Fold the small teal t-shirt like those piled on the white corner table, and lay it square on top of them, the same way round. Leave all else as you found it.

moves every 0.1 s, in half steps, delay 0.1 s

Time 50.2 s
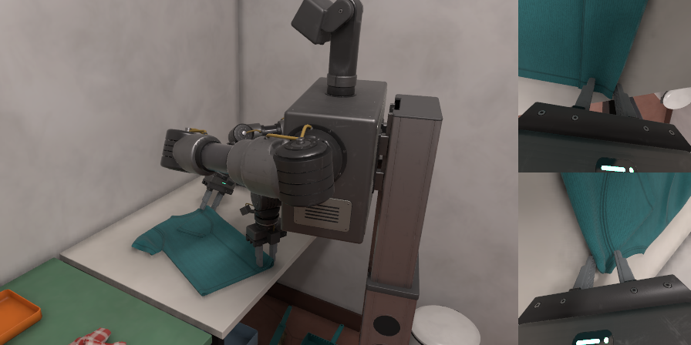C523 R453685590458586471429449452034e540621631 L506686513500600500583500556035e455591492

R511486506 L500480500
R512476508 L500472500
R515468509 L499464498
R517464512 L499460498
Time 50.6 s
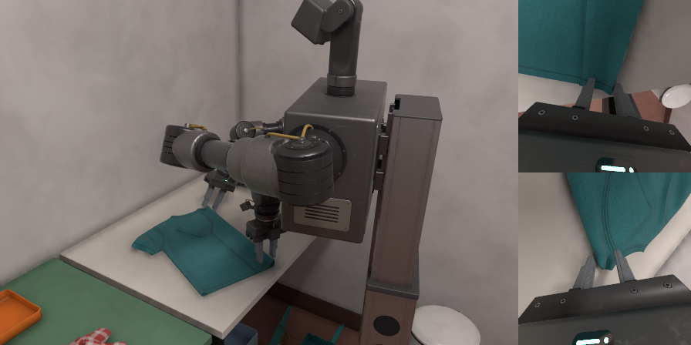C523 R455683592458586472428450452035e541619632 L506682513500600500583500556035e455589493

R519460513 L497456497
R519460513 L493454494
R516464510 L490458492
R515470509 L484464490
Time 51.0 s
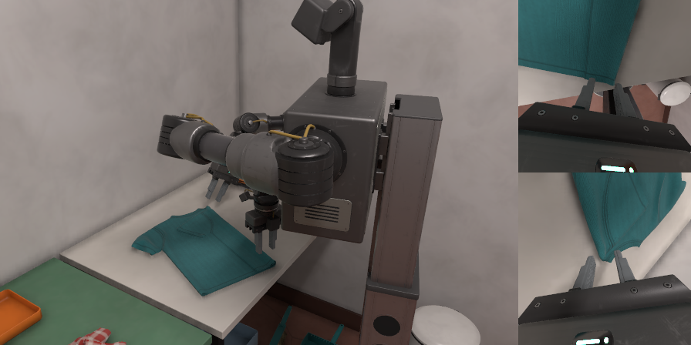C523 R458675594458586472429449452035e544615635 L505674512500600500583500556035e454582493

R510480507 L484476490
R505488502 L490488493
hold
hold
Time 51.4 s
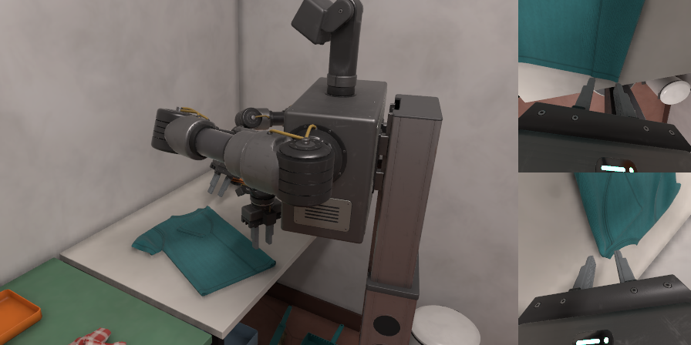C523 R460672595458586472429450452035e546612636 L503670511500600500583500556035e451578490

hold
R491500491504498498505 L496502495500500500505
R485500481505496496500 L490502492
R478498471505494496500 L481502487
R474500466506492495500 L477504484
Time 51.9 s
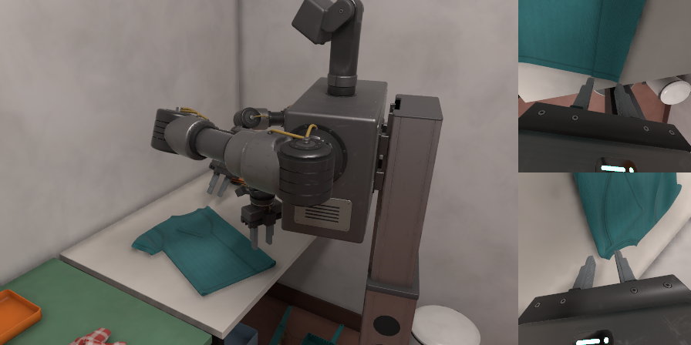C523 R459672594459587472429451450040e543613635 L502670510500600500583500556040e451578490

R471498460506492495500 L475504483
R468498458507490492500e427492480 L475504483
R466498454507490492500e421476481 L471504480
R462498449509488491500e414464480 L469506479
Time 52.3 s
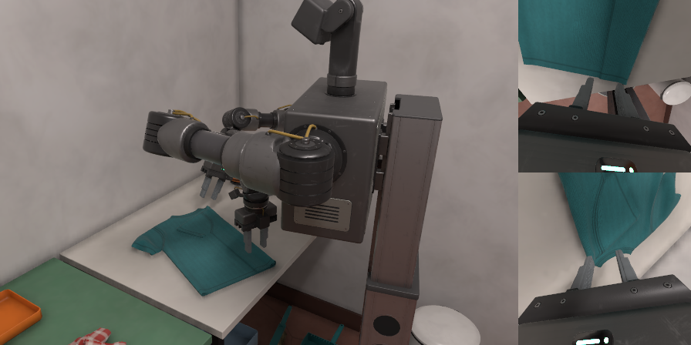C523 R454672588463589474430455445040e532614632 L499670508500600500583500556040e447578485

R459498444509488491500e409462473 L465506476
R457496443511488491500e405464464 L464506474
R454496442511488491500e403464456 L462506473
R452496438511488491500e403456450 L462506473
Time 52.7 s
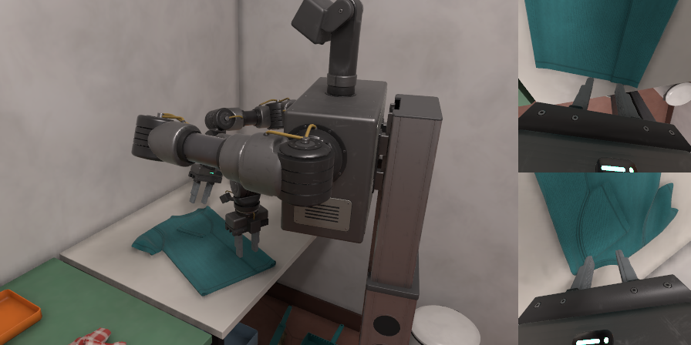C523 R446671577471593477432463437040e515607627 L492672503500600500583500556040e442579479

R451496436511486491500e401452442 L462506473
R451496435511486491500e406460433 L461506472
R451496435511486491500e409460425 L461508472
R451496436511486491500e415462418 L459508472
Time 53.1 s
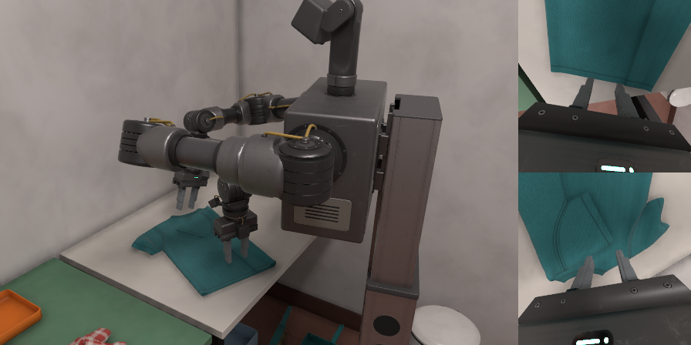C523 R437671565479596482436472429040e497599616 L484673498500600500583500556040e437579470

R451496436513486490500e420464411 L459508472
R452496438513486490500 L459506472
R454496437511486491500 L462506473
R454496442509488491500e440462402 L462506475
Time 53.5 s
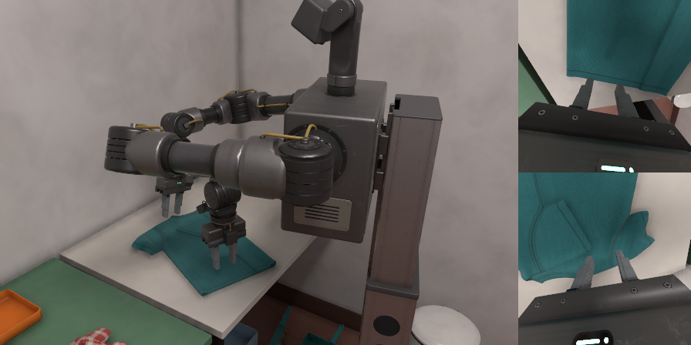C523 R428670553487598487441482421040e482593600 L477674493500600500583500556040e433579460

R457498445509488491500 L465506476
R457494449510488493500 L468506477
R462496451510488493500 L470504478
R467498456508490494500e470480399 L472504482
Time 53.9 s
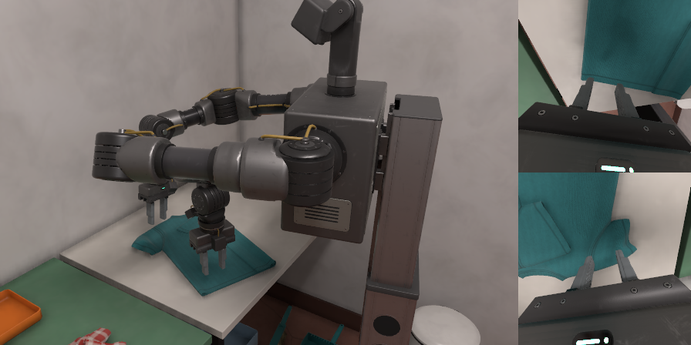C523 R419670542494600493447491416040e471587581 L470675488500600500583500556040e430580451

R468498459508492494500e477478396 L476504485
R471496465506492495500e480482397 L478504486
R477498469506494495500 L481504487
R480496474505494498500 L483502488
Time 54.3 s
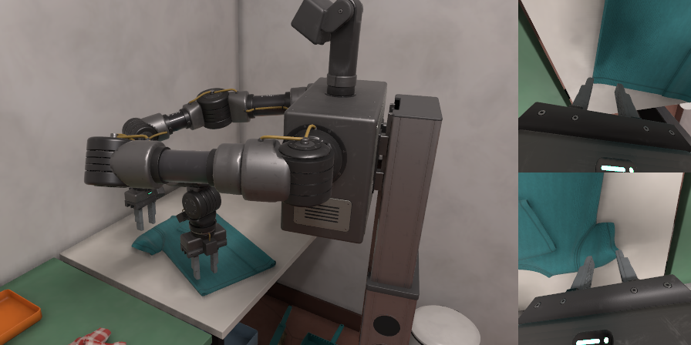C523 R414670535498600497452497413040e467583561 L465676485500600500583500556040e428580445

R488498483
L497500497
hold
hold
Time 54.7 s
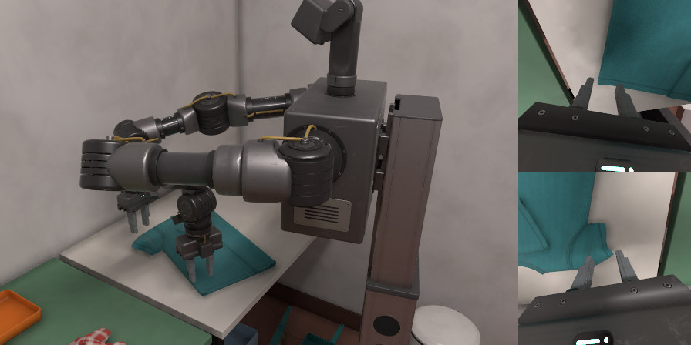C523 R411669531500600500455500411040e466583550 L463677483500600500583500556040e428580442

hold
R498508501500504500500 L500504500
R496516502500506500500 L500508500
R497526503500510500500 L503516501
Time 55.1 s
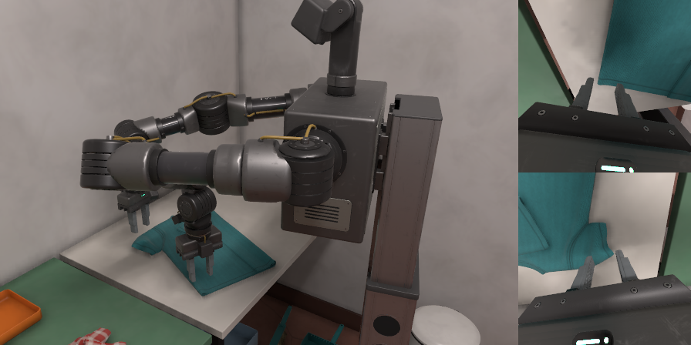C523 R410669531500600500454500411040e466584550 L463677483500600500583500556040e428580442

R496532506500512500500 L503518501
R494538507500516500500e506532464 L503522501
R493542508500516500500e506532460 L503524501
R493542508500518500500e509534461 L503524501
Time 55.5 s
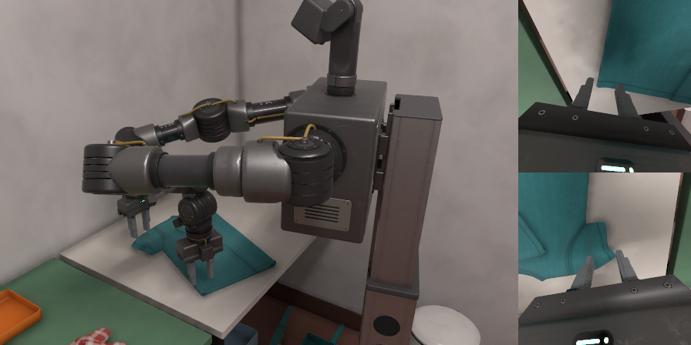C523 R410675532500600500447500415040e467588545 L463680483500600500583500556040e428583443

R493540508500516500500e509534467 L503524501
R493538508500516500500 L503522501
R494534505501514502500 L503522501
R495530504501512502500 L501518502
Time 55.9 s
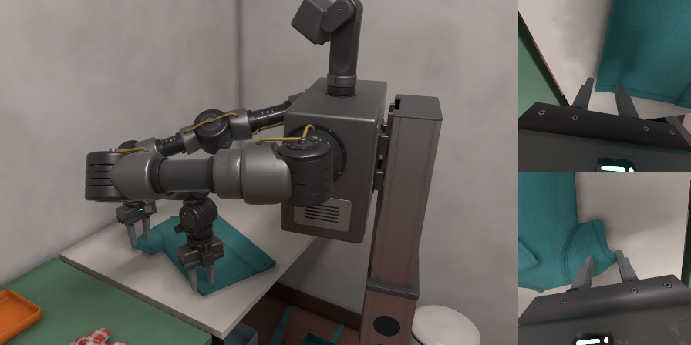C523 R408683534500600500438500421040e469595538 L463685484500600500583500556040e429587443

R495524504501510502500 L501514502
R497518503500506500500 L501510502
R498512501 L502510499
R500510500 L502508499
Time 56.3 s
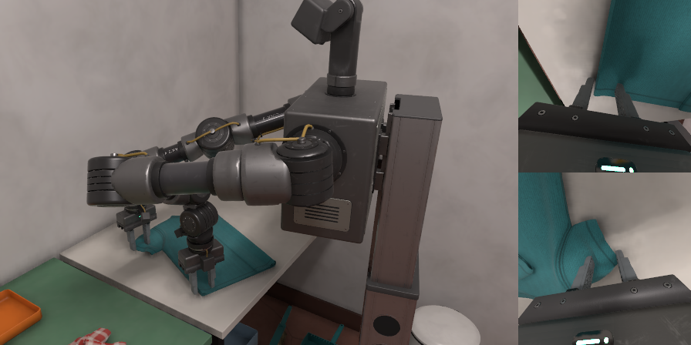C523 R408688535500600500433500426040e470599537 L464688484500600500583500556040e429589443

R500508500e504512494 L500506500
L500506500
hold
hold
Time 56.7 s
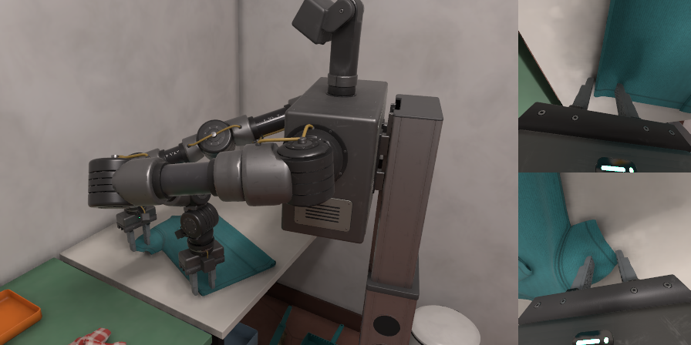C523 R408688535500600500433500426040e470600536 L464688484500600500583500556039e429590443

R501508502500500500496 L500506500500500500497
R503508503500500500492e498496510 L503506501500500500493
L503506503
R504508505 L503506503498500501496
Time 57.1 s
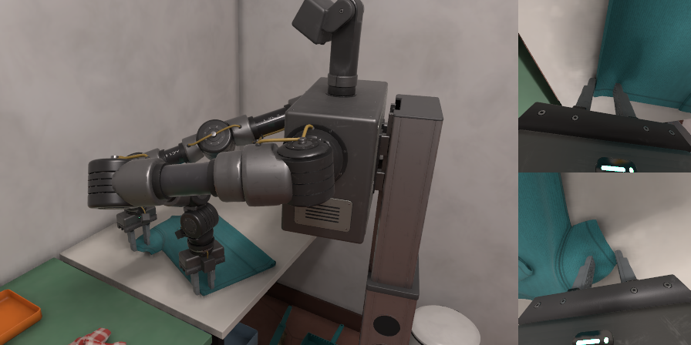C523 R408688535500600500433500426038e470600536 L464688484500600501583499556033e429590443

R502508504498500501497 L503506503
R502508505500500500494 L503506501498500501497
L503506503
R503508503500498500497 L503506501498500501497
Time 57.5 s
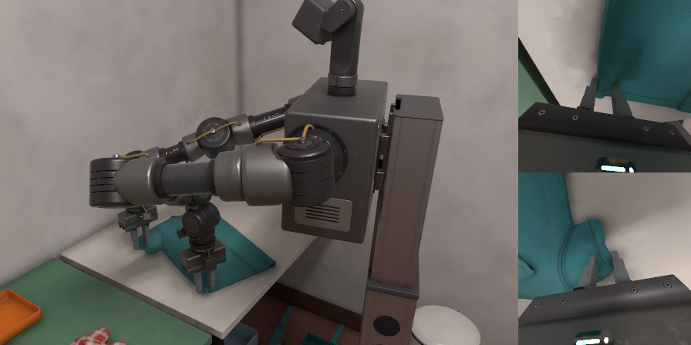C523 R408688535500600500433500426026e470599538 L465688485500600500583500556026e429590444

R504508505 L503506503
R504508505500500500496 L503506503500500500496
R504508505
R504508505500500500497 L503506501500498500497
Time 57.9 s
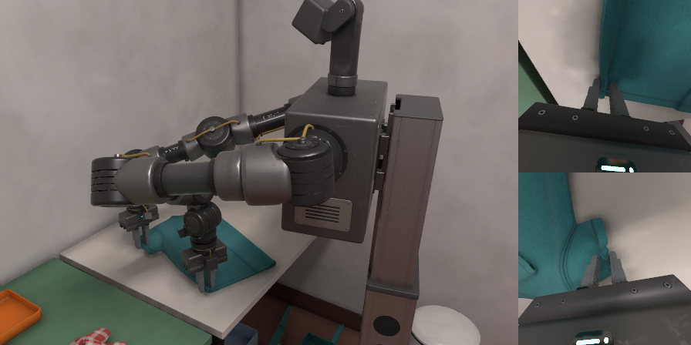C523 R409688536500600500433500426019e469599538 L466688485500600500583500556018e430590445

R504508505 L503506503
R504508505499500498496 L503506503498500501497
R505508506 L503506503
R504508505500500500494 L503506503500500500494
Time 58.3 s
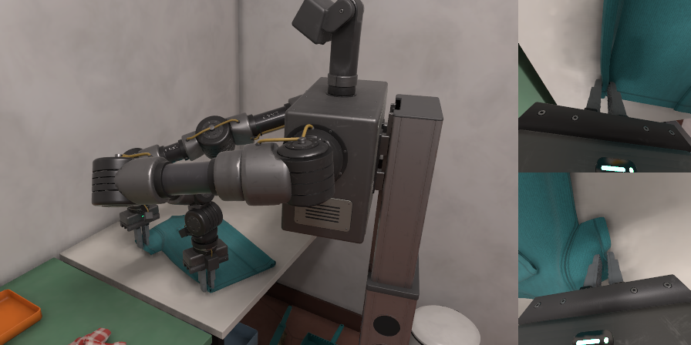C523 R409688537500600500433500426012e469599539 L466688486500600500583500556012e430591446

R504508505500500500494e498498516 L503506503500500500494
R504508505 L503506503
R505508506 L505506502
L506506504e501502506
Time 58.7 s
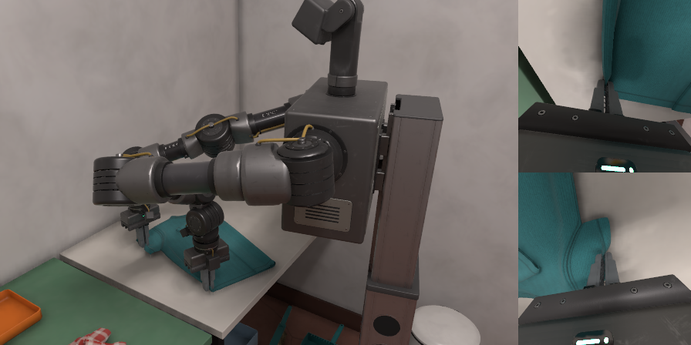C523 R410688537500600500433500426005e469598541 L467688486500600500583500556004e430591447

Le501500506
R505508502
hold
hold
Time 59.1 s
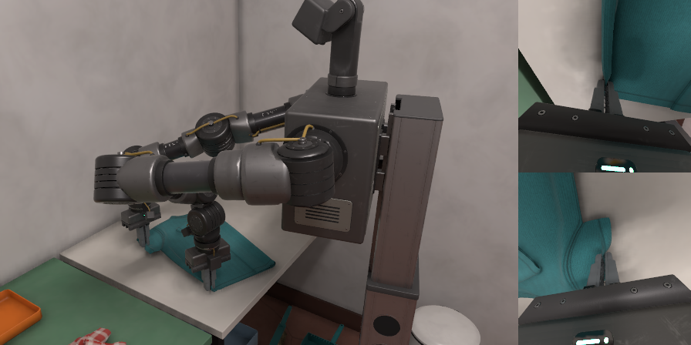C523 R410688538500600500433500426005e469598542 L467688486499600500583500556004e430590448

hold
hold
R503502503 L500504500
R503494503 L501500502
R503488503 L501498502
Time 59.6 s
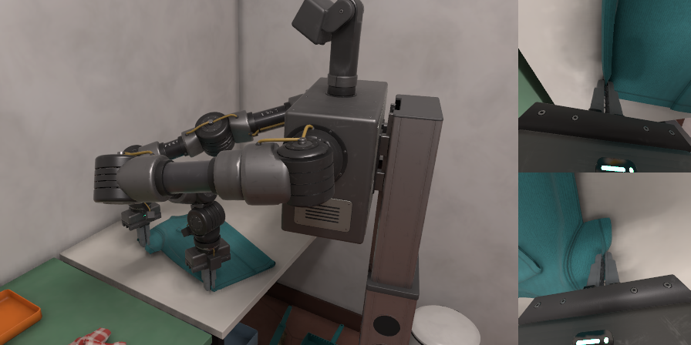C523 R410688538500600500433500426005e469597543 L467688486499600500583500556004e430590448

R503480503498500501500 L501494502
R503474503 L503492501
R504470505497500503500 L503488501
R506470504495500504500 L503488501
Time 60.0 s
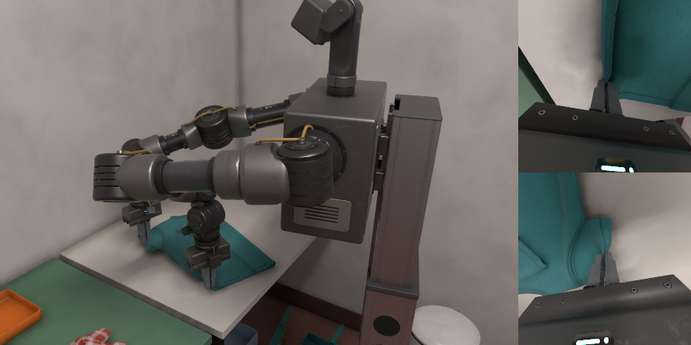C523 R411684538499600499433499426005e468594550 L468687487500600500583500556004e430590449

R507468506494500505500 L503488501
R511468506492500506500 L503488503
R513468509492500506500 L503488503
R516466510491500509500 L505486502
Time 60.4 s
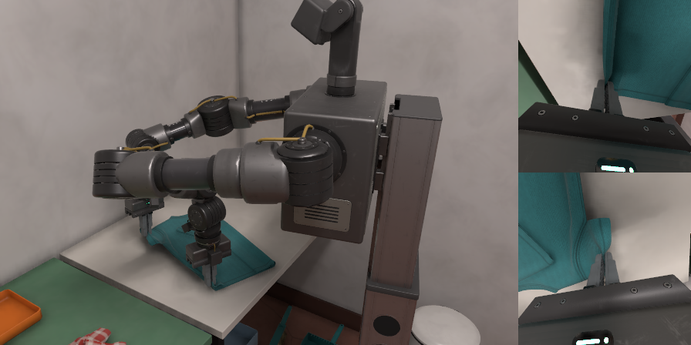C523 R413678539496600495433494426005e468590563 L468685487500600500583500556004e430588449

R518466511489500509500 L506486504
R521466512485500511500 L507486506498500501500
R524468515484498514500e535508596 L507488506497500503500
R526470519482498515500e546530598 L510488507495500504500
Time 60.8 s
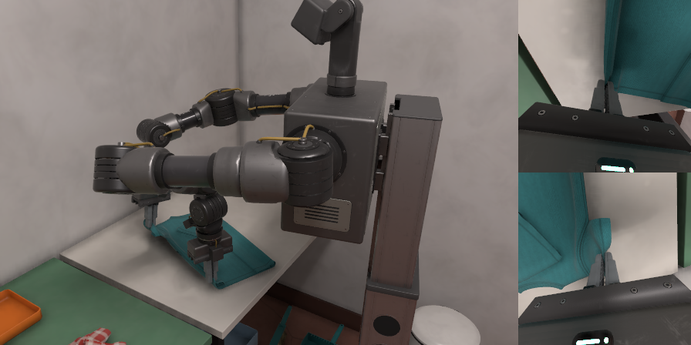C523 R416672541489599488434483427004e471587580 L469682488499600500583501556004e430586451

R529472520482500515500e554538594 L510488507496500506500
R531472521481500515500e558540590 L511488506496500506500
R534474522481500517500e564538587 L511490506495500509500
R536480526480500518500e569534585 L512492508495500509500e518480555
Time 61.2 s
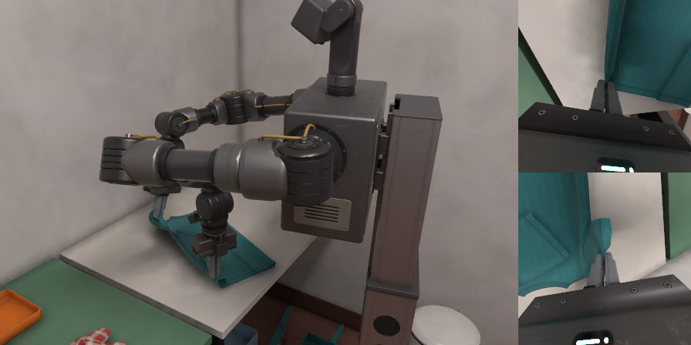C523 R421666545479595477437469429004e480593598 L471680489496600497583505556004e432584457

R538484527480500518500 L513492509493500510500e524474562
R541488528481500515500 L513492509493500510500e525472561
R541490528481502515500 L515494509492500510500e532480565
R541494528482504515500 L513496509492500510500e533484562
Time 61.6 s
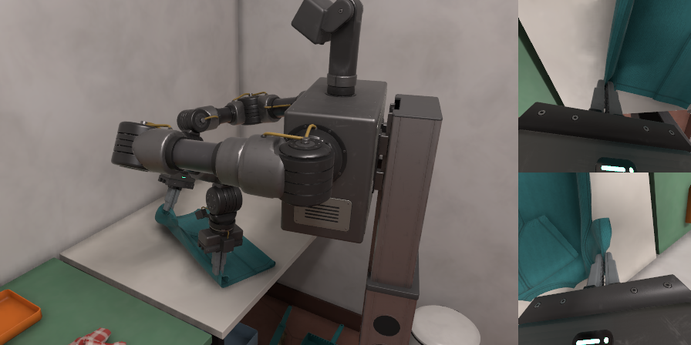C523 R428663550469589467440455434004e494599613 L473679490490599494582512556004e436580467

R541500528484504514500 L513498509492500510500
R542504525488506512500 L513500509492500512500
R540508526489508509500 L512502508494500511500
R538512525493510508500 L514504507493500510500
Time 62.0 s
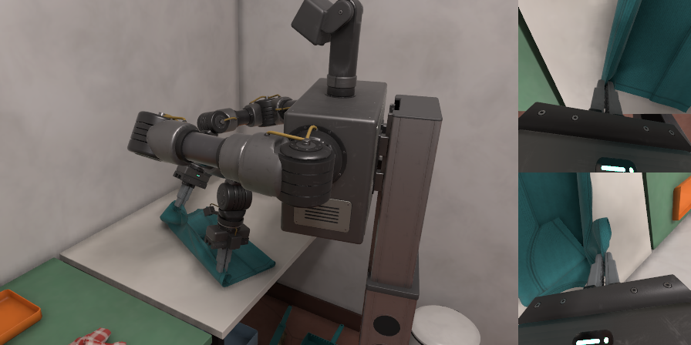C523 R436663555460582459443442441004e508604624 L476678492482598488581522555004e442577478

R535518524494512505500 L511504506493500510500
R533520520497512503500 L511506506493500510500e535502543
R531524521498512501500 L510508507495500509500e533498540
R529524520500512500500 L510508507496500506500e527498531
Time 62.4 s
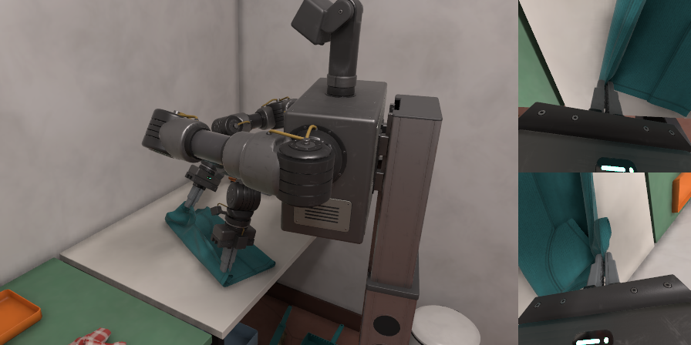C523 R443666560454579459441439448004e519607629 L478679493476596484579529554004e448578487

R525528517500512500500 L509508505496500506500
R522528514500512500500 L506508504
R518530511500510500500 L506510504497500503500
R518530511500508500500 L505510502
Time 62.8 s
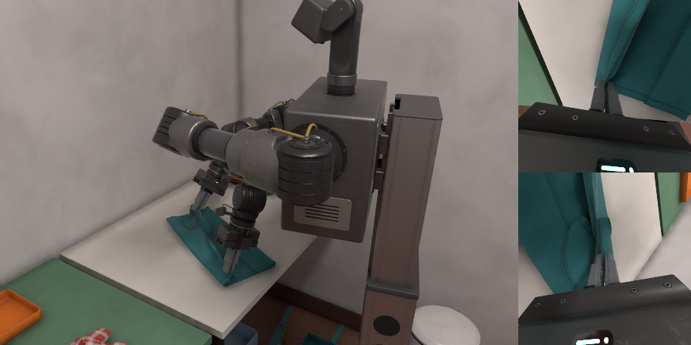C523 R448672563451579463437439453004e526609631 L479681495473595482578533553004e453579492

R515528509500508500500 L505510502e506520504
R512528508 L503510503498500501500e503520501
R509528505500506500500 L503510503e499520498
R507526506 L503508501e503514501
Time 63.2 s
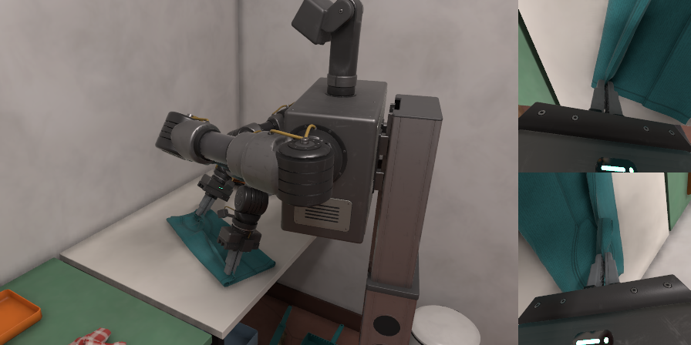C523 R450677565450579465435439455004e530612632 L480683495472594481578534553004e454582493

R506524504500504500500 L503508501e503510501
R503522503 L502506499e503508501
R503520501 L500506500e502510499
R502518499 L500506500
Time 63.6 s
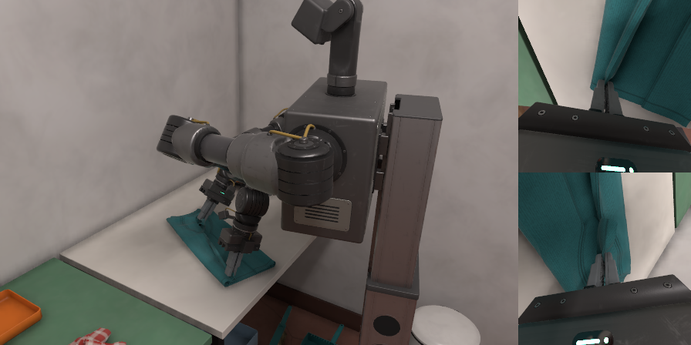C523 R451681566449579466434439457004e532615631 L481684495472594480578534553004e455584493

R502516499 L500506500
R500510500
R500504500501502502500
hold
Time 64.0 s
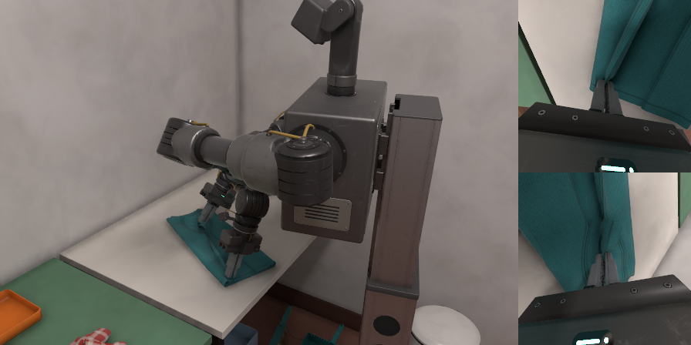C523 R451684566449579466434439457004e533616631 L481685495472594480578534553004e454586493

hold
hold
R503498501499500498516 L500498500503500497516
R503494503499498498528 L501498502506500493528
R506490504501496497500 L503498501507500490500
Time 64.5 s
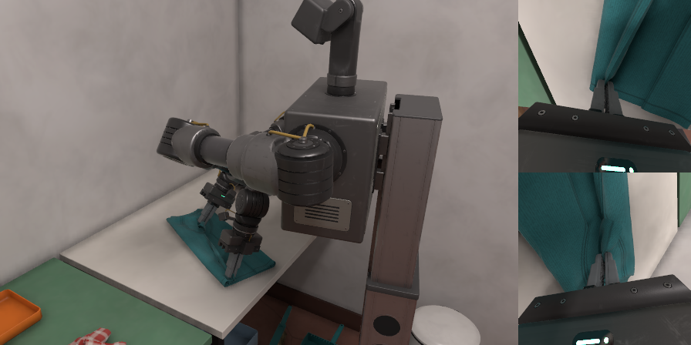C523 R452684566448579467434438457004e533617631 L481685496472594481578533553004e454585492

R509488505503494497529 L505498502508500490530
R510488507504494494500 L509496505509500487500
R512488508506492493503 L510496508509500487504
R513488509506492493500 L512496508509500485500
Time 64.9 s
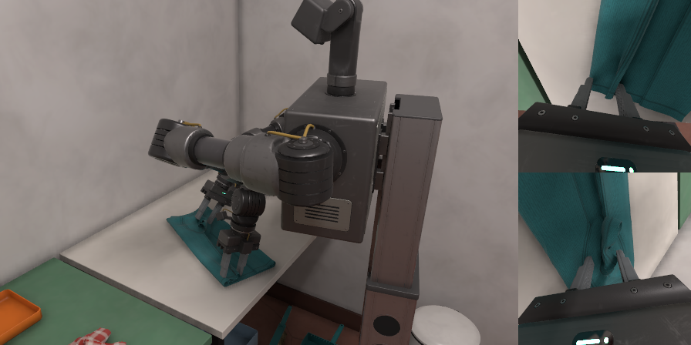C523 R453682567451580466434440454042e533614632 L482685496479597486580525554042e450585488

R516488510506492493500 L515496509509500487500
R519490513506492493500 L518494510509500487500
R521490512506492493500 L518494511509500487500
R522486514504492494500 L516488510508500488500
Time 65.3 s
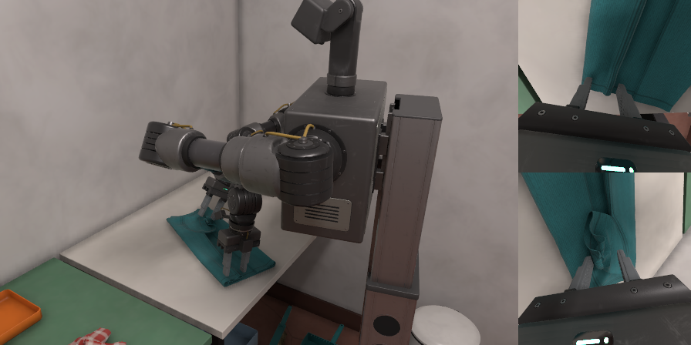C523 R456680569456584467434445449044e532611633 L484684498487599492582515555045e446585483

R522480514504492494500 L513484509507500490500
R520472515506492493500 L512474508507500490500
R518466511506492493500 L510466507507500490500
R514460507506492493500e486462508 L506456504507500490500
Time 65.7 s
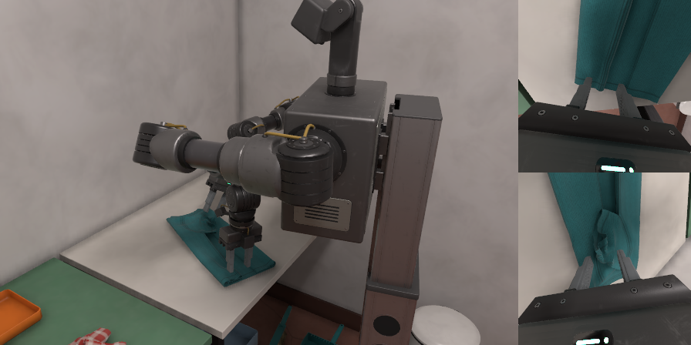C523 R460677572461586467434449444044e532607635 L487681500494600496583507556045e443583479

R510456507506492493500e485468507 L503452501505500491500
R505458502506492493500e489508494 L503454501
R503462501505492496500e493564475 L502462499501500497500
R503476501503494497500e495576469 L503474501
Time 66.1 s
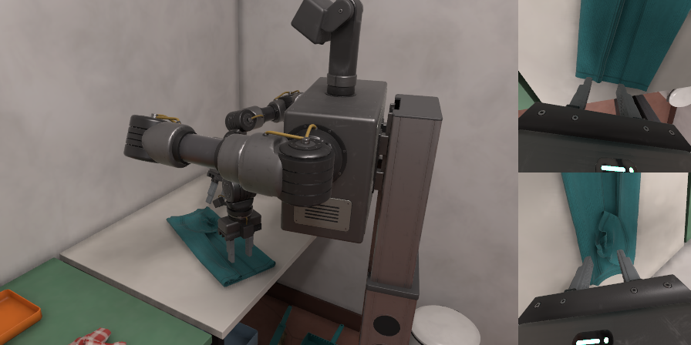C523 R462669573466589469436454439044e530603636 L488672500500600500583500556045e440577475

R503490503e497548479 L500488500
Re496516491
R499500498
hold
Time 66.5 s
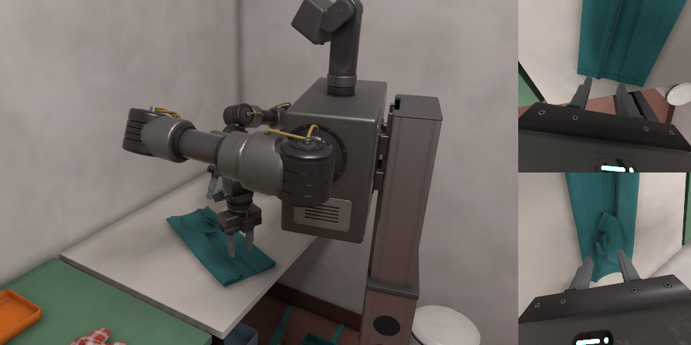C523 R462666573469590469437456436044e530612632 L488669500500600500583500556045e440574475

hold
R499500498500498500476
R494500492504492498500e483492497 L498500496500494500500
R489502485505484498500e466482493 L498500495500490500500
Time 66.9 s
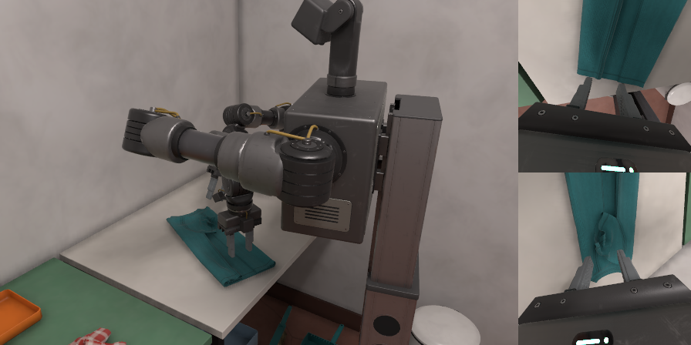C523 R462665573469590469437456436044e530612632 L488669500500600500583500556045e440574475

R484502479507478497500e457474493 L496500491500486500500
R483504477508474499500e455472492 L498502490499484498500
R483504477508472499500e454470490 L497502488501480497500
R486506478508472499500e453470488 L497502488501478497500
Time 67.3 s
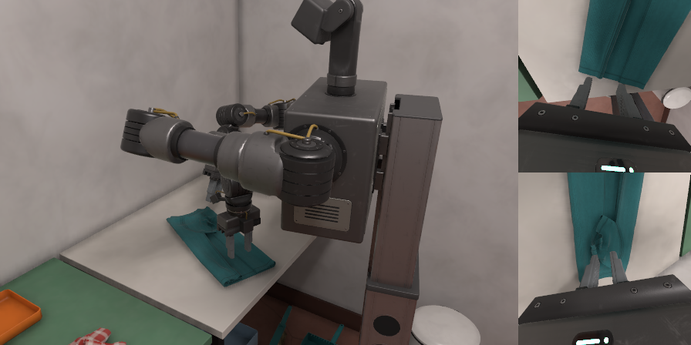C523 R460666570473591469443459429020e522608630 L487669499500600500579500561045e439574474

R483506477508470499500e451470485 L494500487500476500500
R485508476510470498500e451470483 L495502485499476498500
R483508477510468498500e446466478 L493502485499474498500
R486508478510468498500e448466477 L494502483499472498500
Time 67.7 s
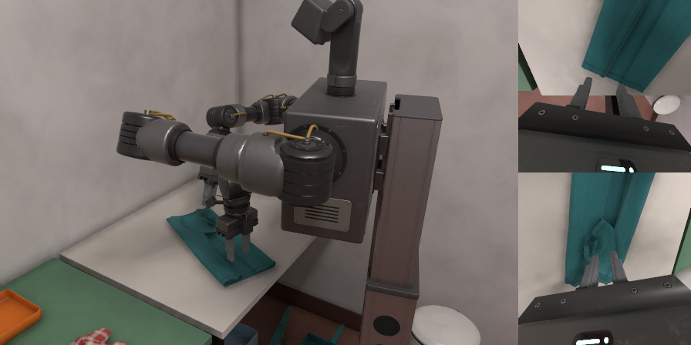C523 R457667565481593470460464416020e513603628 L487669497501600500568499574045e438575471

R484508479510466498500e449466475 L494502483499470498500
R486510480510466498500e450468472 L494502483499468498500
R487512482510466498500e449462470 L494502483501466497500
R488512483510464498500e450464468 L492502482501466497500
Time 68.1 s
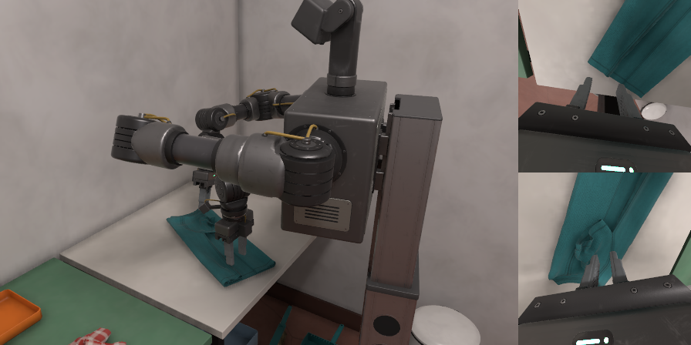C523 R454669561489595472479471407020e504596623 L486670494503600500552498585045e436575467

R489512485512464497500e454472466 L491502480501464497500
R491512484512464497500e457484463 L491504480499464498500
R492514488512464497500e459482464 L493504479499462498500
R493514490510464498500e463474466 L494502481499462498500
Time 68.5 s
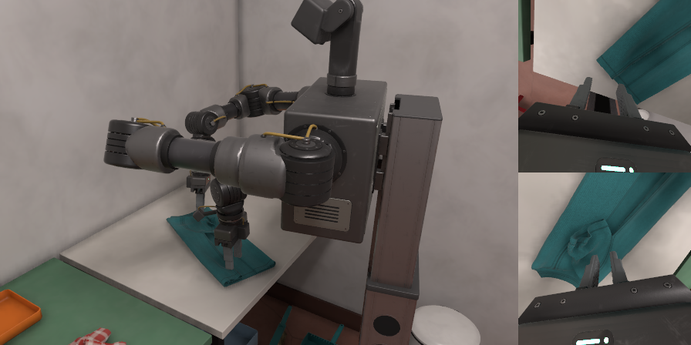C523 R452672558496597478501478403020e495591617 L484670490504600502531497595045e433576462

R495514494510466498500e465480466 L494502481501462497500
R496514495510466498500e470486468 L493502479501462497500
R497514497510466502500 L492504477499462498500
R497514499509468505500 L492504477499462498500
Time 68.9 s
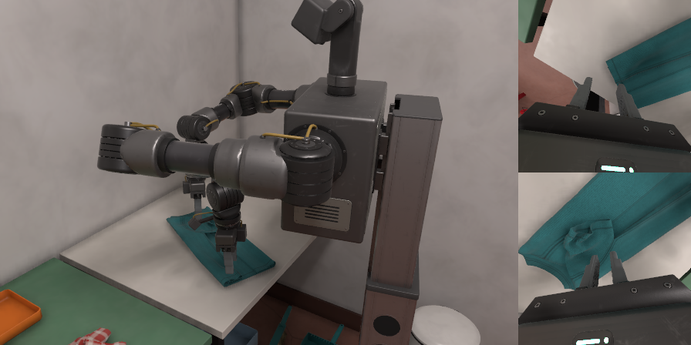C523 R451674557502599483520483404020e488588610 L483671487505600503509497600045e431577456

R499516498508468507500 L491504480499462498500
R500516496507470510500 L492502482501462497500
R500518496505470511500 L494502481500462496500
R500518496503472512500 L493502479498464496500
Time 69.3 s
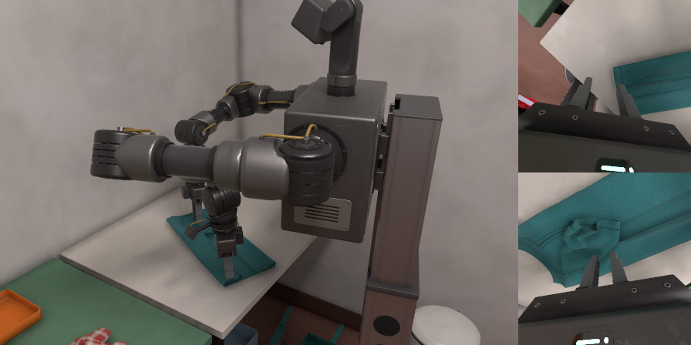C523 R450677557501599490543490410020e486588607 L481672483506600504481497598045e430578451

R501518497503474512500 L492502482499464498500
R501516497505476511500 L492502482499466498500
R501516497504476509500 L494502483501466497500
R501516497504478509500 L494502481501468497500e497496473
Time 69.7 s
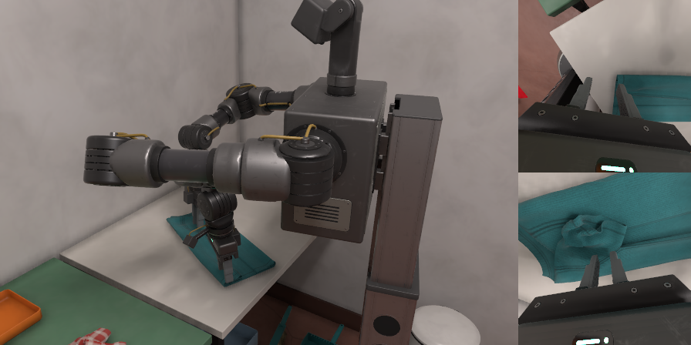C523 R450681556496600491557495418020e486589607 L480672479506600505461498592045e428579445

R505518502502486505500 L492502482499468498500e496496477
R509520509 L491502484499470498500e496496476
R512518517 L494502487499472498500
R514514522500500500500 L496502486499474498500
